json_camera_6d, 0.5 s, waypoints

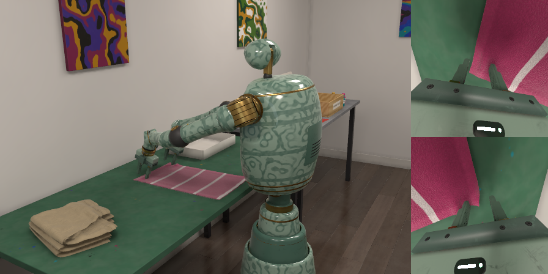R -199 128 2289, -27 86 42, -81 -45 39, 44. L -314 185 2093, -26 87 41, 81 43 -40, 45. Base. Camera 764, -3 -96 -27
{"right": {"position": [-0.199, 0.128, 2.289], "rotation": [-0.522, 0.237, -0.820, -0.808, -0.446, 0.385], "gripper": 0.044}, "left": {"position": [-0.314, 0.185, 2.093], "rotation": [0.527, -0.227, 0.819, 0.808, 0.434, -0.400], "gripper": 0.045}, "base": [0.000, 0.000, 0.000]}

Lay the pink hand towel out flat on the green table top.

{"right": {"position": [-0.210, 0.098, 2.287], "rotation": [-0.521, 0.240, -0.819, -0.808, -0.447, 0.384], "gripper": 0.045}, "left": {"position": [-0.319, 0.154, 2.086], "rotation": [0.527, -0.227, 0.819, 0.808, 0.434, -0.399], "gripper": 0.045}, "base": [0.000, 0.000, 0.000]}
